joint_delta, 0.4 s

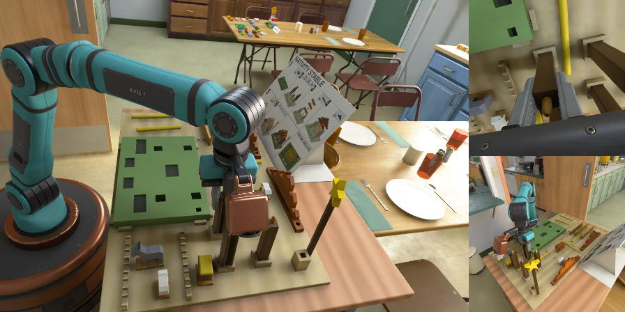R joints 25 18 69 0 93 49, 758 -332 1041, 0 0 -100, 96 27 0, 24. Base. Camera 735 -804 1530, 5 80 -60, 99 4 14

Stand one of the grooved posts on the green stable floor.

R489493451500556511476 B500500500
